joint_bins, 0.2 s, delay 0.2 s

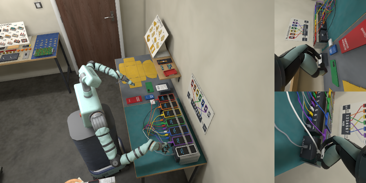R joints 5 48 18 103 64 -73 -24, 474 -528 138, 31 -51 -80, 86 52 -1, 2, tips 14 28 90, 17 48 92, 5 38 53. L joints 28 76 -39 121 50 -34 1, 485 259 145, 58 12 -81, -43 89 -17, 7, tips 15 -25 90, 15 -54 91, 6 -37 62. Torso joints 282. Base. Camera 36 -1100 1635, 23 63 -75, 93 -38 -3

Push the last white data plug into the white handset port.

132 135 128 109 166 128 84 0 128 126 130 128 129 129 128 128 128 128 128 128 128 128 128 128 24 128 128 128 128 128 128 128 128 128 128 128 128 128
